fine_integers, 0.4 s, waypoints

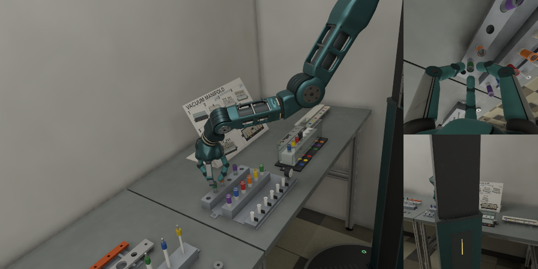R 569 -5 89, -1 0 -100, -76 65 0, 26, tips 0 -22 152, 19 11 152, -18 11 152. Base. Camera 539 899 674, 5 -91 -41, -99 2 -15
56880,-486,8947,13075,-28493,-30,2636,0,-2179,15241,1853,1070,15232,-1841,1063,15223,0,0,0

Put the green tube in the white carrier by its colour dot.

56872,-535,7942,13056,-28578,-8,2683,0,-2155,15224,1884,1072,15243,-1872,1086,15213,3,1,-3
